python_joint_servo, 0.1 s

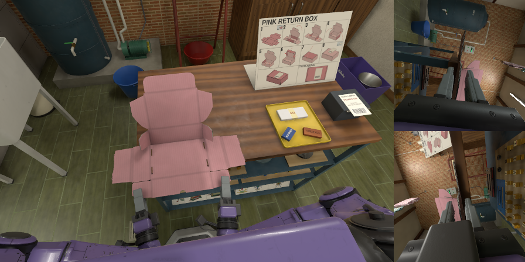R joints 23 38 71 110 -124 139 -31, 315 -140 823, 99 -17 0, 0 0 -100, 26. L joints 28 40 66 112 -126 146 148, 315 162 822, 98 18 1, -1 0 100, 26. Torso joints 787. Base. Head -9 57. Camera 118 -10 1489, 54 -8 -84, -15 -99 0
right.servo_j([0.403, 0.662, 1.248, 1.925, -2.166, 2.433, -0.539])
right.gripper.move(0.026)
left.servo_j([0.486, 0.697, 1.155, 1.947, -2.195, 2.540, 2.580])
left.gripper.move(0.026)
torso.move(0.787)
base.move(0.000, 0.000, 0.000)
head.move(-0.149, 1.000)

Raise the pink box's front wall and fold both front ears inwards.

right.servo_j([0.455, 0.667, 1.233, 1.928, -2.106, 2.413, -0.509])
left.servo_j([0.557, 0.702, 1.120, 1.952, -2.123, 2.520, 2.621])
